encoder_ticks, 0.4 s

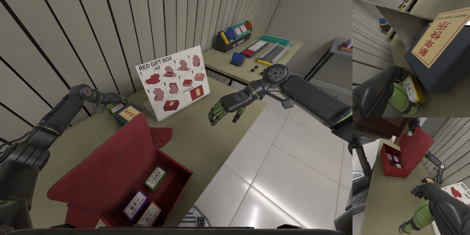R joints 71 56 -67 94 122 -80 -69, 434 -198 927, -3 14 -99, -22 97 14, 89, tips 15 -5 124, 21 98 125, 4 99 125, -13 99 122, -27 96 107. L joints 52 43 -42 65 75 -59 -48, 623 339 803, 16 13 -98, -67 74 -1, 74, tips 15 -4 124, 21 -93 125, 4 -93 125, -12 -93 121, -27 -90 109. Torso joints 366. Base. Head 0 49. Camera 101 0 1332, 66 0 -75, 0 -100 0
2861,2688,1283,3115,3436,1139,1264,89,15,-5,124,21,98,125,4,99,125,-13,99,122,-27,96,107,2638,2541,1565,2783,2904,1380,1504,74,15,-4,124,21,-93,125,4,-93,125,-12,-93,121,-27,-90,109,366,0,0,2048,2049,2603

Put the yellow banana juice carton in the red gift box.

2861,2689,1283,3117,3435,1140,1264,88,15,-5,124,21,99,125,4,99,125,-13,99,122,-28,98,106,2671,2592,1559,2858,2932,1326,1539,59,14,-16,124,21,-86,126,5,-90,125,-12,-90,121,-27,-89,109,366,0,0,2048,2050,2603
